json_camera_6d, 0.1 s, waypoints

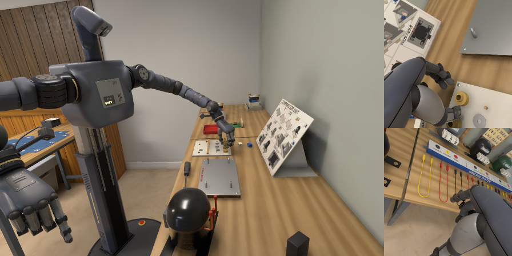R -291 207 430, 9 94 32, 88 8 -48, 72, tips 15 -12 123, 15 105 124, 6 43 74, -10 40 66, -22 39 60. L 190 89 1178, 9 94 32, -62 -20 76, 39, tips 15 -20 125, 24 -73 126, 7 -74 125, -9 -40 66, -22 -39 59. Base. Camera 538, -8 -94 -32
{"right": {"position": [-0.291, 0.207, 0.430], "rotation": [0.476, -0.322, 0.819, 0.875, 0.082, -0.476], "gripper": 0.072, "thumb": [0.015, -0.012, 0.123], "index": [0.015, 0.105, 0.124], "middle": [0.006, 0.043, 0.074], "ring": [-0.010, 0.040, 0.066], "little": [-0.022, 0.039, 0.060]}, "left": {"position": [0.190, 0.089, 1.178], "rotation": [-0.783, 0.265, -0.562, -0.616, -0.203, 0.761], "gripper": 0.039, "thumb": [0.015, -0.020, 0.125], "index": [0.024, -0.073, 0.126], "middle": [0.007, -0.074, 0.125], "ring": [-0.009, -0.040, 0.066], "little": [-0.022, -0.039, 0.059]}, "base": [0.000, 0.000, 0.000]}

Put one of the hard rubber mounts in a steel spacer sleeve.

{"right": {"position": [-0.291, 0.207, 0.429], "rotation": [0.474, -0.320, 0.820, 0.876, 0.080, -0.475], "gripper": 0.072, "thumb": [0.015, -0.012, 0.123], "index": [0.016, 0.106, 0.124], "middle": [0.006, 0.043, 0.074], "ring": [-0.010, 0.040, 0.067], "little": [-0.021, 0.039, 0.060]}, "left": {"position": [0.192, 0.115, 1.187], "rotation": [-0.783, 0.257, -0.566, -0.617, -0.210, 0.758], "gripper": 0.038, "thumb": [0.015, -0.020, 0.125], "index": [0.024, -0.073, 0.126], "middle": [0.007, -0.073, 0.126], "ring": [-0.009, -0.040, 0.066], "little": [-0.021, -0.039, 0.059]}, "base": [0.000, 0.000, 0.000]}
